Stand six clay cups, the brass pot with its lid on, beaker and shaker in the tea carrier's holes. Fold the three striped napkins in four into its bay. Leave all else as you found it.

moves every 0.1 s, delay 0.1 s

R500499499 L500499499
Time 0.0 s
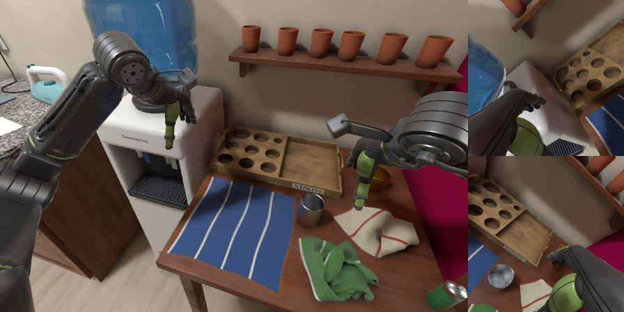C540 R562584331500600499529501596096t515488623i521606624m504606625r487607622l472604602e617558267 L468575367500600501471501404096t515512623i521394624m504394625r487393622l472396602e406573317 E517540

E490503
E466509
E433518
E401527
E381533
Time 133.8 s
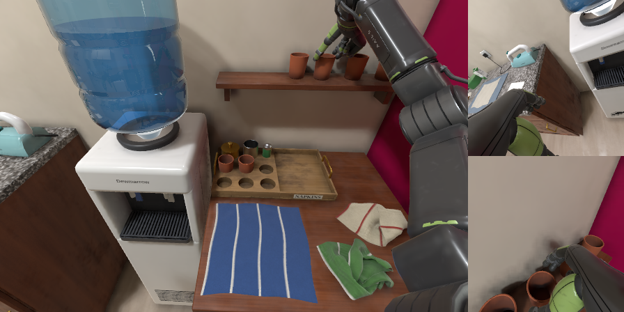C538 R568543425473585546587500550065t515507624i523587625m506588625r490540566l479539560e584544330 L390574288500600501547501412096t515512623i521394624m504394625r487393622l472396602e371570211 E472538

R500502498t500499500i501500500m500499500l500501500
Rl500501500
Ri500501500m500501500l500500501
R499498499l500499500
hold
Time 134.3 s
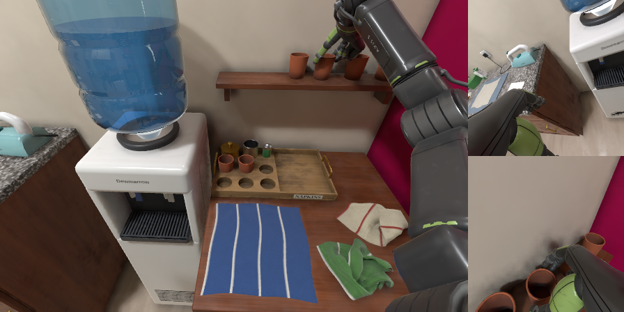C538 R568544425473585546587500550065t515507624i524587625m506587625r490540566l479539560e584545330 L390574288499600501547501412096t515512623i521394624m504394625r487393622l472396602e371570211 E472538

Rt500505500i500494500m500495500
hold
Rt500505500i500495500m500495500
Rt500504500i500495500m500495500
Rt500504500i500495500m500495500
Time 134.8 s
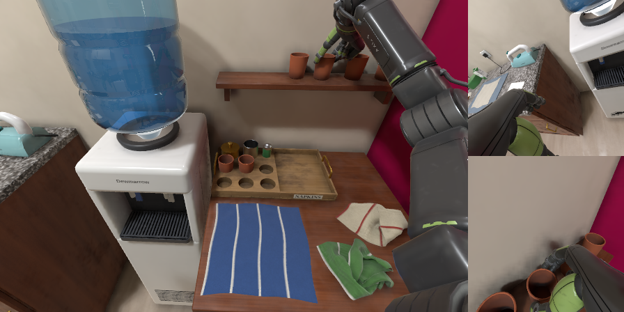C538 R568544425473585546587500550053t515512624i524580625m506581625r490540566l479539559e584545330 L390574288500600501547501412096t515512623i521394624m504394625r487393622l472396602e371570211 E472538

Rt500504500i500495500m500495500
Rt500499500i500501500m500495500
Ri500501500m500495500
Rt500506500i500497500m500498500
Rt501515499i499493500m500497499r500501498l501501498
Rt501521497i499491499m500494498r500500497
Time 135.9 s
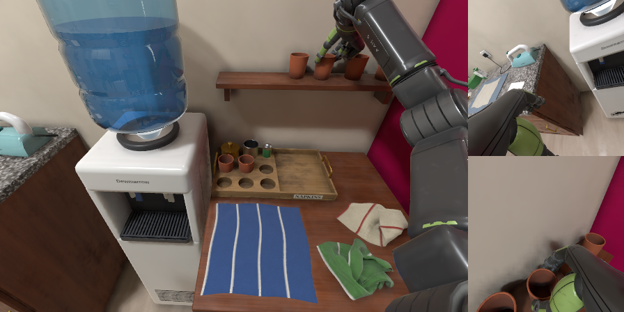C538 R568544425473585546587500550046t515515625i524577626m506576626r491540561l479540555e584545330 L390574288500600501547501412096t515512623i521394624m504394625r487393622l472396602e371570211 E472538

R500497498
R500495496i499491499r499501498l500501498
R499492493
R499490488500499500500
R497491481500496500500r500501499l500501499
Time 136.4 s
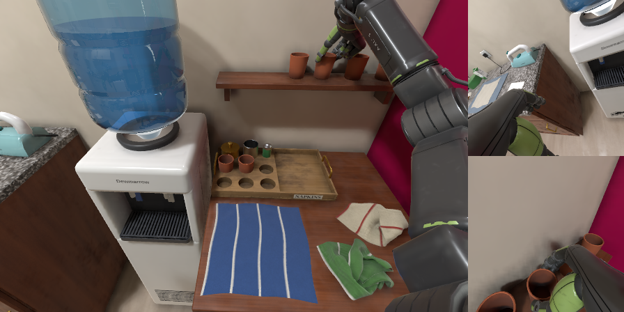C538 R568542423473585546586500550047t515515624i524577626m506576626r490541557l478541552e585544329 L390574288500600501547501412096t515512623i521394624m504394625r487393622l472396602e371570211 E472538

R496493474500495500500
R496496468500494500500
R495499465500493500500i499490498r500501499l500500499
R494500465499492500500
R493502466499492500500
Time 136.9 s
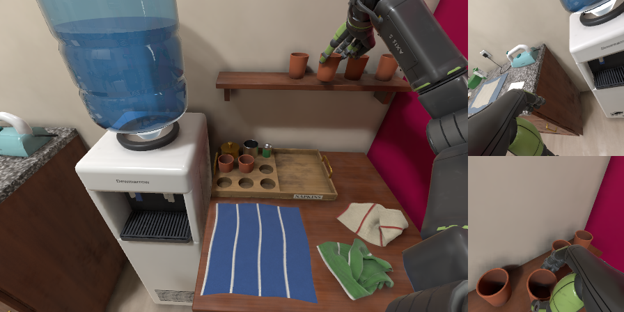C538 R566541409469585543581499559046t515515624i524576625m506576626r490542556l478542551e596548322 L390574288500600501547501412096t515512623i521394624m504394625r487393622l472396602e371570211 E472538

R490507470500492500500
R488513476500493500500
R485519484499495500500
R482526490499496500500
R479530494500496500500
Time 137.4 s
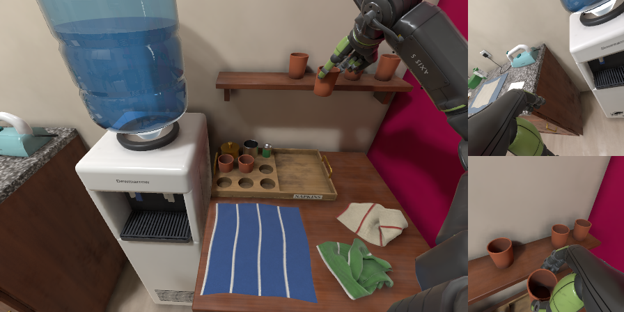C538 R559548396464585539573500568046t515515624i524576625m506576626r490542556l478542551e603552316 L390574288500600501547501412096t515512623i521394624m504394625r487393622l472396602e371570211 E472538

R479532496500496500500
R479532496500496500500
R479533496500496500500
R479533497500497500500
R479533497500497500500
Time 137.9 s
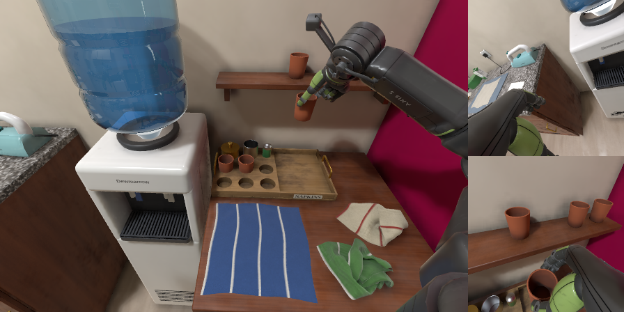C538 R548566394462585536568499573046t515515624i524576625m506576626r490542556l478542551e605555314 L390574288500600501547501412096t515512623i521394624m504394625r487393622l472396602e371570211 E472538

R479533498
R480533499500498500500
R481534501500500500500
R483534503500502501500
R484534505500504500500
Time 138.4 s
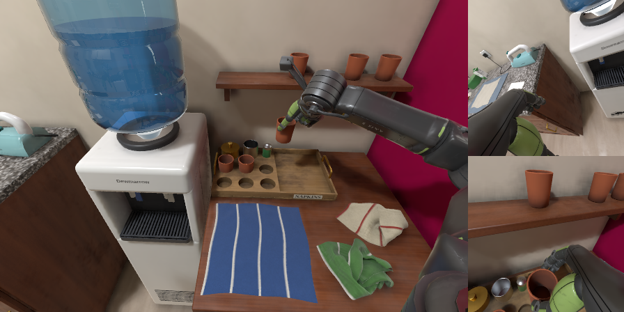C538 R537585395461585535567500575046t515515624i524576625m506576626r490542556l478542551e602560318 L390574288500600501547501412096t515512623i521394624m504394625r487393622l472396602e371570211 E472538

R485533506500505500500
R487532505500504500500
R490529504500503500500
R494526502500502500500
R497523501e495504503
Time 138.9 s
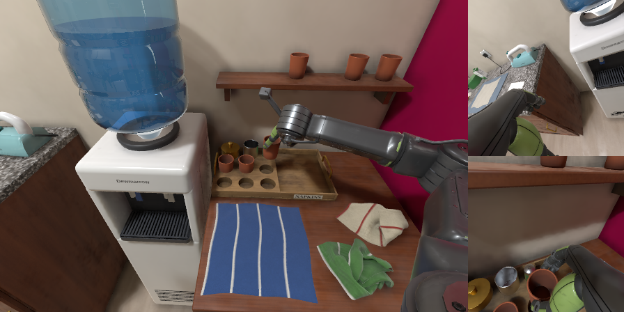C538 R530603398463585537572500570046t515515624i524576625m506576626r490542556l478542551e596566322 L390574288500600501547501412096t515512623i521394624m504394625r487393622l472396602e371570211 E472538

R499520500
R500515499
R500511499
R500506499
hold
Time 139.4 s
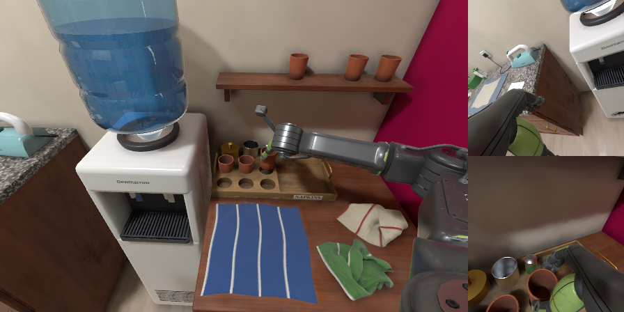C538 R529613398463585538572500570046t515515624i524576625m506576626r490542556l478542551e595568323 L390574288500600501547501412096t515512623i521394624m504394625r487393622l472396602e371570211 E472538

hold
R500498499
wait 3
R500499499
R500500499
R499502499
R499503499
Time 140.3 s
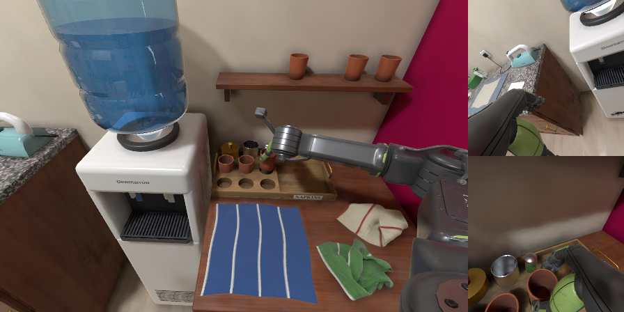C538 R529614398463585538572500570046t515515624i524576625m506576626r490542556l478542551e595568323 L390574288500600501547501412096t515512623i521394624m504394625r487393622l472396602e371570211 E472538

R500504499
R501504499
R501504499
R500505499
R500505499
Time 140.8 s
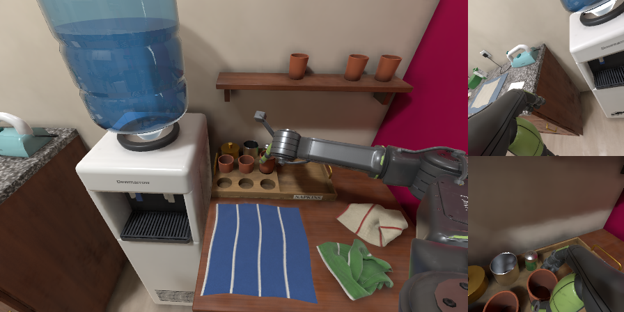C538 R529617398463585538572500570046t515515624i524576625m506576626r490542556l478542551e594569323 L390574288500600501547501412096t515512623i521394624m504394625r487393622l472396602e371570211 E472538

R500504499
R501504499
R501504499
R501504499
R500504499
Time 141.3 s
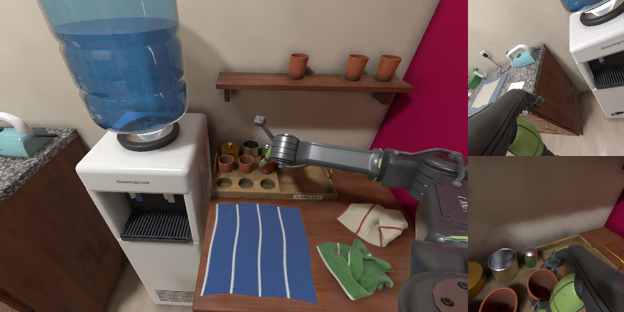C538 R529620398463585538572500570046t515515624i524576625m506576626r490542556l478542551e594570323 L390574288500600501547501412096t515512623i521394624m504394625r487393622l472396602e371570211 E472538

R500504499
R500504499
R500504499
R500502499
R500502499
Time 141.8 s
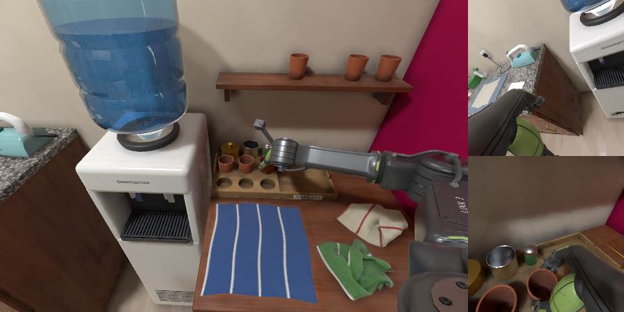C538 R529623398463585538572500570046t515515625i524576625m506576626r490542556l478542551e594571323 L390574288500600501547501412096t515512623i521394624m504394625r487393622l472396602e371570211 E472538

hold
R500499499500500500500
hold
hold
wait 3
Rt502516498i499492499m499492498r500501500
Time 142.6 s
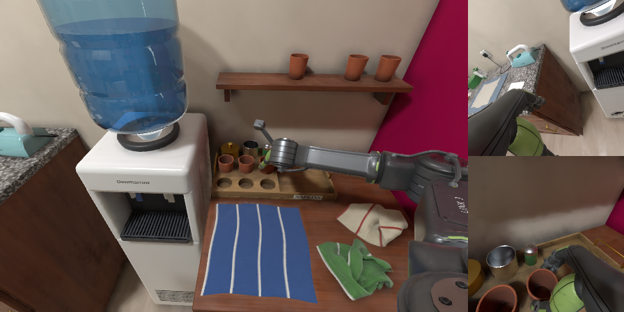C538 R529623398463585538572500570046t515515625i524576625m506576625r490542556l478542551e594571323 L390574288500600501547501412096t515512623i521394624m504394625r487393622l472396602e371570211 E472538

Rt501507499i500497500m500497499
Rt500499500i500501500m500501500r500499500
Rt500497500i500503500m500503500r500499500
Rt500496500i500504500m500505500
Rt500494500i500507500m500509500r500500503l500499503
Rt499497500i500505500m500506500r500499503
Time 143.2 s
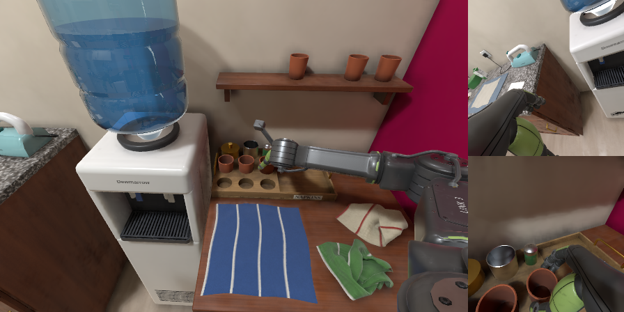C538 R529623398463585538572500570057t516510625i524582626m506582625r490542557l478541551e594571323 L390574288500600501547501412096t515512623i521394624m504394625r487393622l472396602e371570211 E472538

Rr500499507l501498506
hold
Rt500501500l500500503
Rr500500502l500500502
Ri499500500r500500502
hold
Rt500499500r500500502l501500501
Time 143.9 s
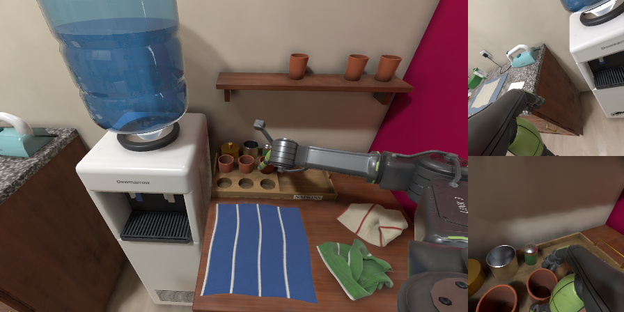C538 R529623398463585538572500570061t515509625i523584625m506585625r490541565l478539559e594571323 L390574288500600501547501412096t515512623i521394624m504394625r487393622l472396602e371570211 E472538

R501498499
R500496499t500498500i500502500m500501500
R500491498
R500487498t500498500i500503500m500502500
R501482498m500502500
R501477497500498500500t500498500i500502500m500503500
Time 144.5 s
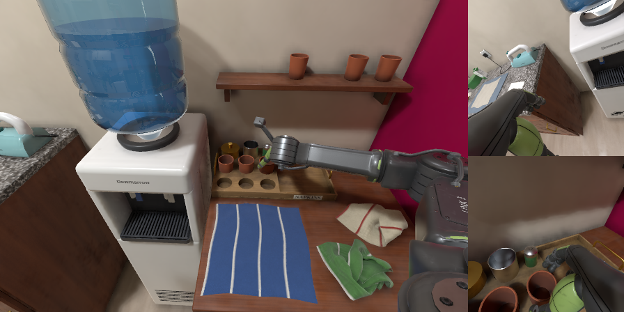C538 R529619398463585538572500570065t515507625i523587625m506586625r490541566l479539559e595569323 L390574288500600501547501412096t515512623i521394624m504394625r487393622l472396602e371570211 E472538

R503470496500496500500m500502500
R505466496500494500500t500498500i500501500m500502500
R507463495500492500500i500501500
R507461494500491500500t500498500i500501500
R508460494501493500500t500499500
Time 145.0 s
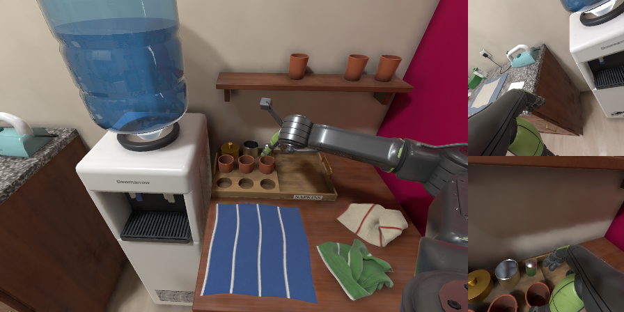C538 R531602396460585534564500577069t515505625i523589626m506589625r490541566l479539559e601563318 L390574288500600501547501412096t515512623i521394624m504394625r487393622l472396602e371570211 E472538

R509460495501496501500t500499500i500501500m500501500
R509460496501499502500
R509460498501501502500
R510460499502503502500
R510461499502504502500t500499500i500501500
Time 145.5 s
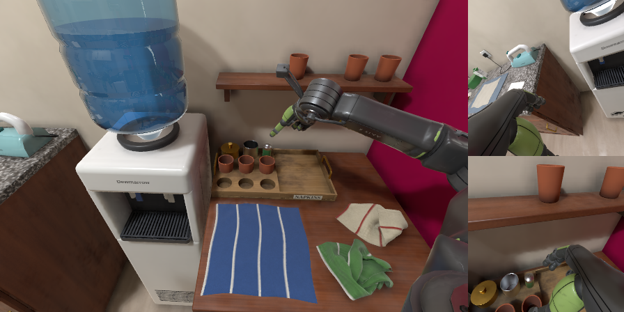C538 R536581395456583534561500579071t515504625i524590626m506590625r490541566l479539559e604558316 L390574288500600501547501412096t515512623i521394624m504394625r487393622l472396602e371570211 E472538

R510461498502505502500
R510460498502505502500
R510461500502505502500
R510462501501505502500m500501500
R510464504501507501500e490491509
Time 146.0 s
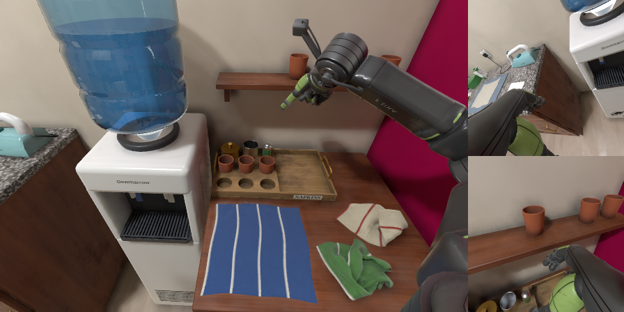C538 R541560395457580541568500573072t515503625i524590626m506590625r490541566l479539559e602555318 L390574288500600501547501412096t515512623i521394624m504394625r487393622l472396602e371570211 E472538

R510465509500509500500e485489513
R511468517499511499500e479487517
R511471522498513499500
R510474525497515498500
R509476526497515497500
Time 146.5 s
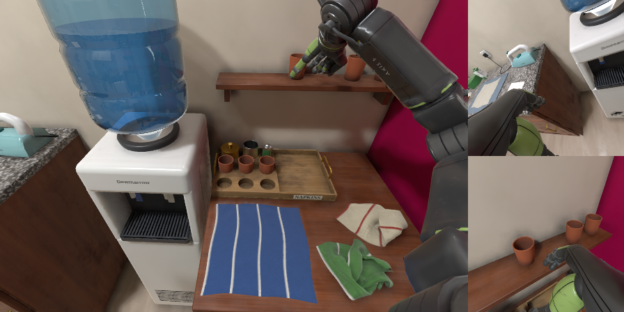C538 R548543404466582547581501558073t515503625i524590626m506591625r490541566l479539559e589548327 L390575288499600501547501412096t515512623i521394624m504394625r487393622l472396602e371570211 E472538

R508480526497512497500
R506485526498510498500e472479510
R503492525500507499500t500504500i500498500m500498500r500500499e477482507
R500497525t500501500i500499500m500499500
R498502523501501500500t500504500i500498500m500498500
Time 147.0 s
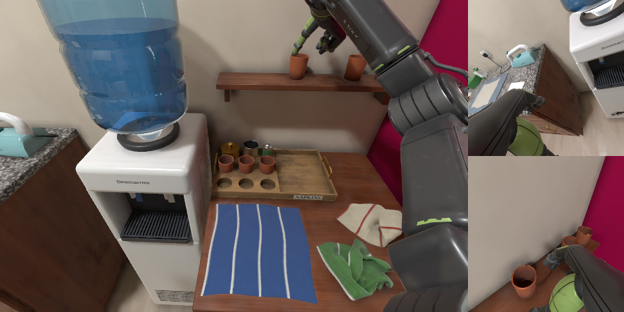C538 R551536418477585548591500543070t515505625i524590626m506590625r490541566l479539559e575538333 L390575288500600501547501412096t515512623i521394624m504394625r487393622l472396602e371570211 E472538

R498503519t500499500i500501500m500500499
R498502514m500501500
R499501509i500501500m500501500r500500501
hold
R500499500
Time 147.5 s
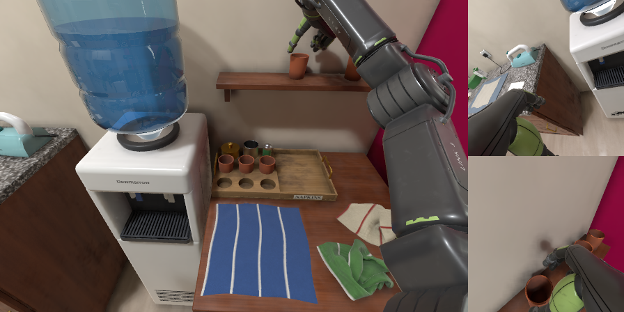C538 R550538427478585548591500542071t515505625i524590626m506590625r490541566l479539559e569537334 L390574288500600501547501412096t515512623i521394624m504394625r487393622l472396602e371570210 E472538

hold
hold
R500500499
R500502499m500499500
R500504499i500499500
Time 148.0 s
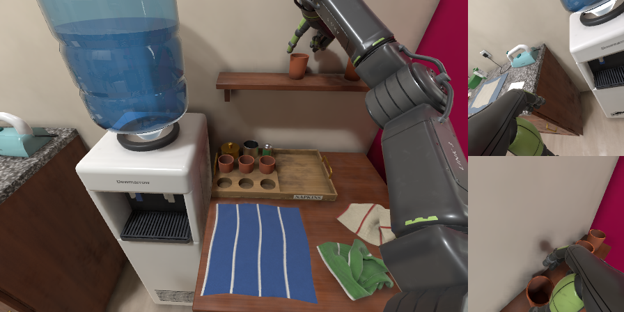C538 R550538427478585549591500542071t515504625i524590626m506590625r490541566l479539559e569537334 L390574288500600501547501412096t515512623i521394624m504394625r487393622l472396602e371570211 E472538

R499506500i500501500
R499508500t500505500i500498500m500498500r500500499
R500509500t500502500
R500508499t500504500i500497500m500497500
R500507499t500499500i500501500m500499500
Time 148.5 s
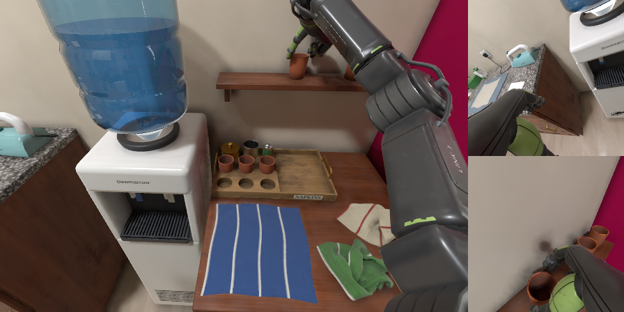C538 R549543428478584549591500542066t515507625i524588626m506588625r490541566l479539559e570540335 L390574288500600501547501412096t515512623i521394624m504394625r487393622l472396602e371570211 E472538

R501505499t500505500i500498500m500497500
R500503499t500499500i500499500m500501500
Rm500501500
R500499498m500501500
hold
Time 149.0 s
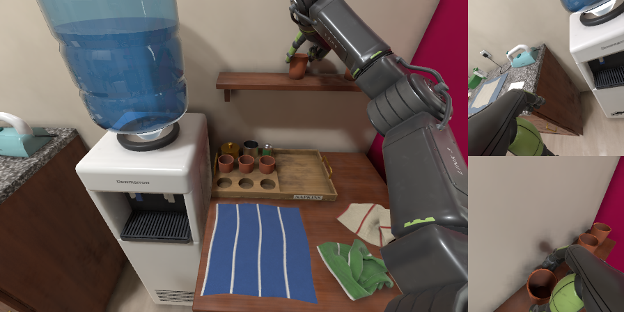C538 R549545428478584549591500542065t515507625i523587626m506587625r490541566l479539559e571541335 L390574288500600501547501412096t515512623i521394624m504394625r487393622l472396602e371570211 E472538

hold
Rt500504500i500496500m500495500
hold
Ri500496500m500495500
Rt500504500i500496500m500495500
Ri500495500m500495500
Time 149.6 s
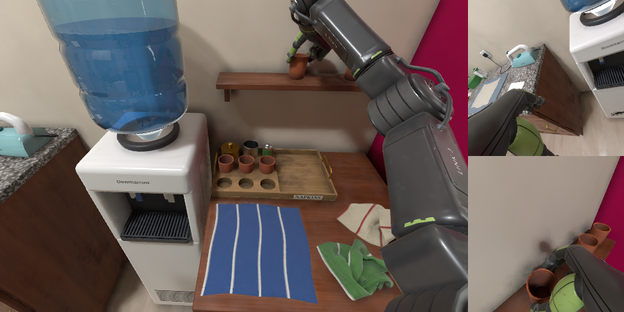C538 R549545428478584549591500542055t515511625i523582626m506581625r490541566l479539559e571541335 L390574288500600501547501412096t515512623i521394624m504394625r487393622l472396602e371570211 E472538

Rt500504500i500495500m500495500
Rt500504500i500495500m500495500
Rt500499500i500495500m500495500
Rt500504499i500498499m500499499
Rt501512498i500496499m500497498r500500498l500500498
Rt501520497i499494499m500495498r500500497
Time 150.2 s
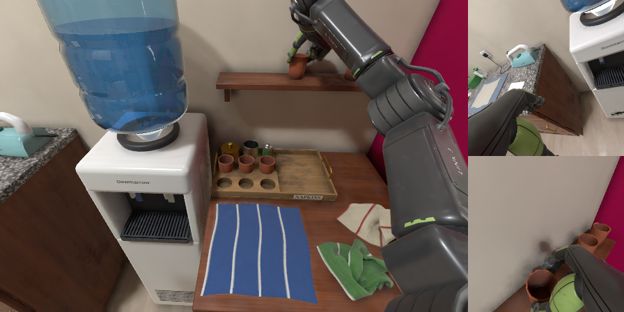C538 R549545428478584549591500542049t515512624i524577625m506576625r490541566l479539559e571541335 L390574288500600501547501412096t515512623i521394624m504394625r487393622l472396602e371570211 E472538

Ri499492499m500493498l501500497
Rt501518498i499490499m500490499r500500497
Rr500500497l501500498
Rm500490498l500500498
Rt502518497r500500497l500500498
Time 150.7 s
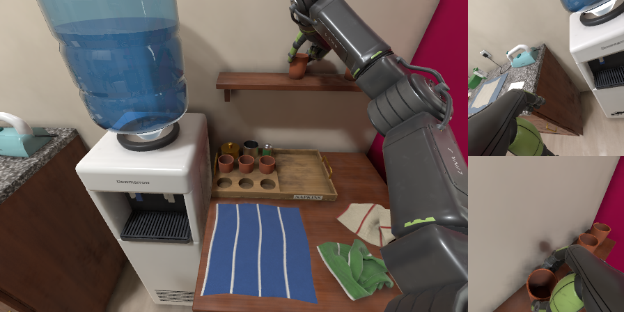C538 R549545428478584549591500542047t515514624i524576625m506576625r491540561l479539555e571541335 L390574288500600501547501412096t515512623i521394624m504394625r487393622l472396602e371570211 E472538

hold
Rm500492498r499501497l500501498
R500497498
R500495497
R499492493500499500500r500501499l500501499
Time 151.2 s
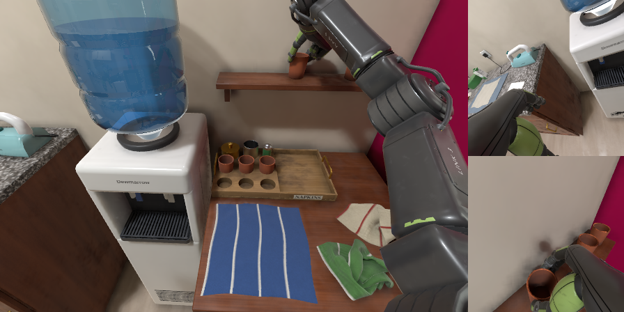C538 R549544428478585549591500542047t515514624i524576625m507576625r490541557l479540552e571541334 L390574288500600501547501412096t515512623i521394624m504394625r487393622l472396602e371570210 E472538

R498490489500497500500
R498491482500494500500
R497493476500491500500r500501499l500501499
R495496470500488500500
R494498467499486500500
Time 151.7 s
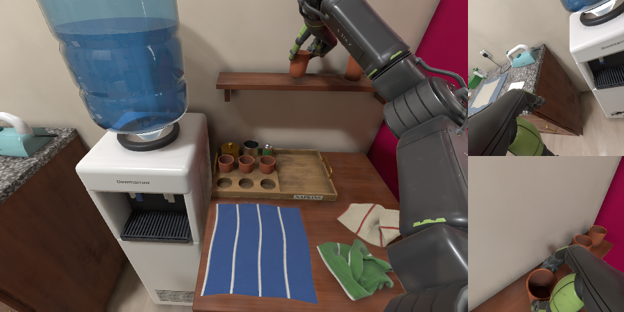C538 R547541417472585545584500554047t515514624i524576625m507576625r490542556l478542551e580542331 L390574288500600501547501412096t515512623i521394624m504394625r487393622l472396602e371570211 E472538

R494500466499485500500
R493500466499485500500
R491502467500486500500
R488505470500488500500
R485511474499490500500
